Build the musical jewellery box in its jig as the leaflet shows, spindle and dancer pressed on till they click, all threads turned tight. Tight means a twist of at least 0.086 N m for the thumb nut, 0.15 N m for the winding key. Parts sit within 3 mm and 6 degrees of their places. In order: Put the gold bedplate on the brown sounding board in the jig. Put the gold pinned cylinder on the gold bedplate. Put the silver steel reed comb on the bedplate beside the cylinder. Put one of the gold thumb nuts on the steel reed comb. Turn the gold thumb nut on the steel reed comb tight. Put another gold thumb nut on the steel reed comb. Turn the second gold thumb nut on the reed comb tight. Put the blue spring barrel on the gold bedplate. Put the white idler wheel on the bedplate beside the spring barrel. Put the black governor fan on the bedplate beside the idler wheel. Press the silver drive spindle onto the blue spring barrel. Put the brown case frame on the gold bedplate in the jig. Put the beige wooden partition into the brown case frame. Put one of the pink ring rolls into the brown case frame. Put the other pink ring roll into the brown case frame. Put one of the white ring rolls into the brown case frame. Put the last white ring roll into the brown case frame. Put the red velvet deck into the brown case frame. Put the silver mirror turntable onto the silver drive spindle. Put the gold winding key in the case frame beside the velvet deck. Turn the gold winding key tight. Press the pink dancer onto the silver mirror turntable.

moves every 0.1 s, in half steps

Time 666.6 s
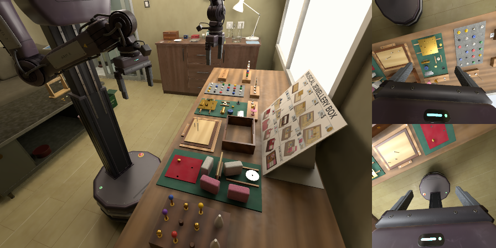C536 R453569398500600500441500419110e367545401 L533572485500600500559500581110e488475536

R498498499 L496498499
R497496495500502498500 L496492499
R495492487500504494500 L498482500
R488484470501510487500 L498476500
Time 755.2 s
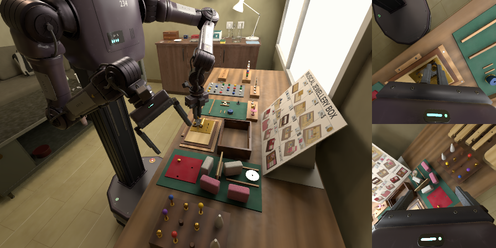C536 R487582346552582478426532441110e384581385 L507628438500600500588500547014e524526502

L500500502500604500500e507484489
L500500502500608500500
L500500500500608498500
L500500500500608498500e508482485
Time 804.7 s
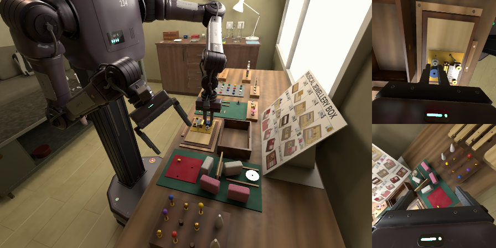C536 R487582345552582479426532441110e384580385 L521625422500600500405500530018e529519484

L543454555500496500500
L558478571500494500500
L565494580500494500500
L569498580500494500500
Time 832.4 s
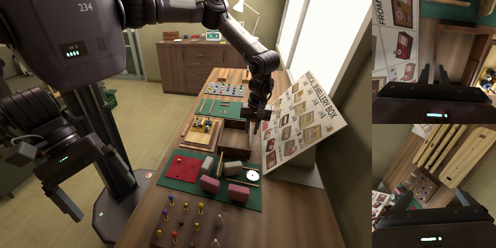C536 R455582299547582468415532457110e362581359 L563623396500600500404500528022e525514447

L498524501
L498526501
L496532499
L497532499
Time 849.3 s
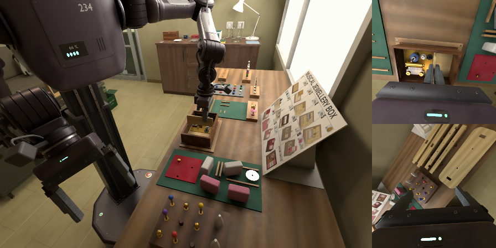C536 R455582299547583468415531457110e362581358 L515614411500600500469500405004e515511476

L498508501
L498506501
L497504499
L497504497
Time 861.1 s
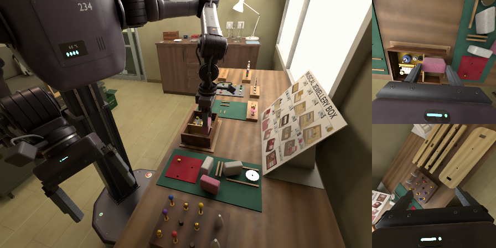C536 R455582299547582468415531457110e362581359 L516608401500600500469500405064e520508467

L498506501
L498510501
L498514501
L498516501
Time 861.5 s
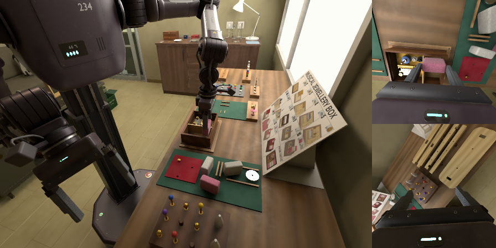C536 R455582299547582468415531457110e362581359 L516611401500600500469500405064e520509466

L500518500
L499522498
L497524499
L498524501497500499500
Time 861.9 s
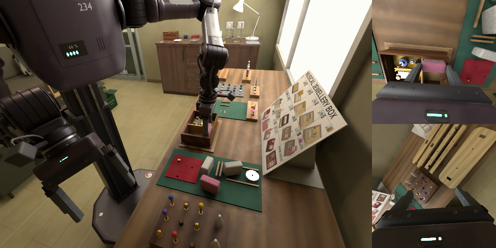C536 R455582299547583468415531457110e362581359 L517617401500600500469500405064e520511465

L498526501e502504489
L498524501
L497516499
L497508499
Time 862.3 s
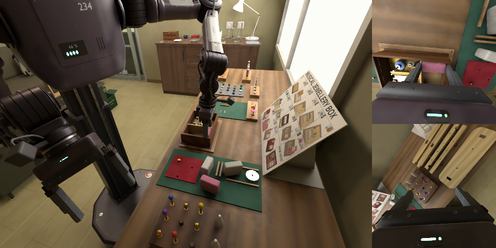C536 R455582299547582468415531457110e362580359 L517622401501600499469500405064e521512463

hold
L498500501
hold
hold
L498498501502500499510
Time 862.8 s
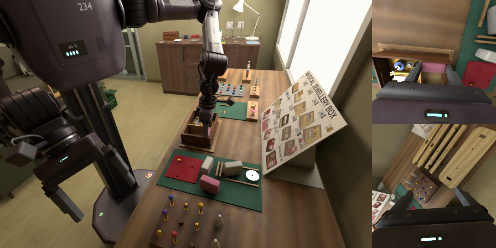C536 R455582299547582468415532457110e362580359 L517622401501600499469499405064e521512463

L498498501502500499507
L497498499500500500500
hold
L497496499
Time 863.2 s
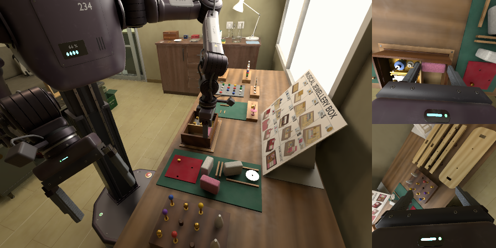C536 R455582299547583468415531457110e362580359 L517622401501600500469500405071e521512463

L497484499
L496472495500498500503
L495470474500484500500
L495476449500466500500
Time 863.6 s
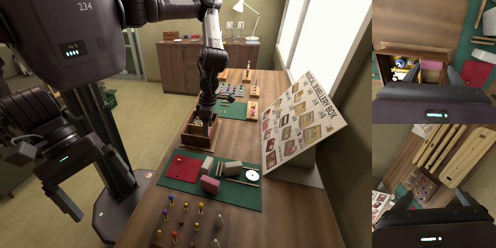C536 R455582299547582468415531457110e362580359 L516617398500600500474500403071e521511462

L493486426500452500500
L491494408500442500500
L491498401500438500500
L489498402500436500500e507512398
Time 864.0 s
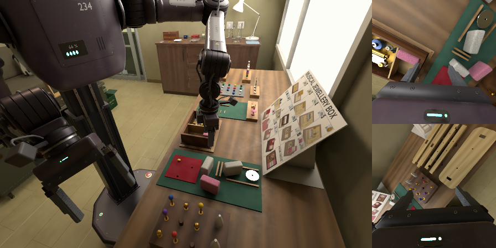C536 R455582299547583468415531457110e362580359 L516616382500600500510500400074e525513444

L489498402500436500500
L491498401500436500500
L492498403500436500500
L492498403499438498500
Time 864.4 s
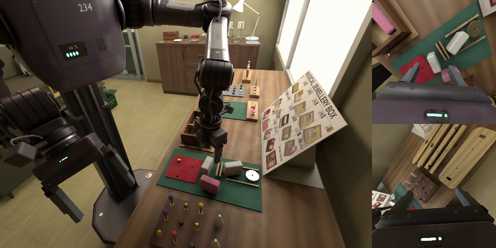C536 R455582299547583468415531457110e362581358 L514616360500600500556500417074e524517424

L492498410499442498500
L493500424498448501500
L494510447498464501500
L496518472499480498500
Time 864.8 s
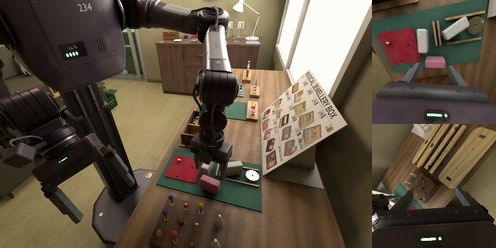C536 R455583299547583468415532457110e362581358 L512617340500600500586501448074e519521409

L499516490
L500512500
L501508502
hold
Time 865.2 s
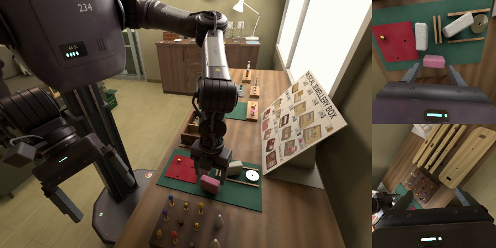C536 R455582299547582468415532457110e362581358 L512620339500600500587500451074e517523407

L498500501
hold
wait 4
L501498504
hold
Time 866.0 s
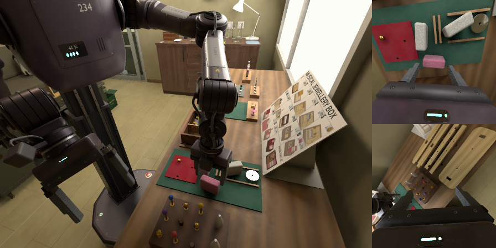C536 R455582299547582468415532457110e362581358 L513620339500600500587500451074e517523407

hold
hold
L499508504
L500518506500502500500
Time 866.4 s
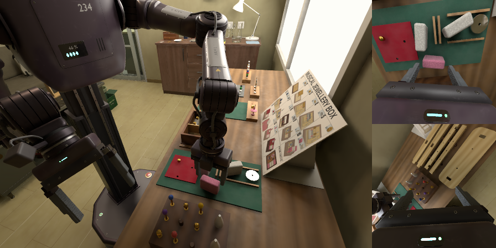C536 R455582299547582468415532457110e362581359 L513621339500600500587500451074e517524407

L500520506
L497516503
L497508503
L499502503
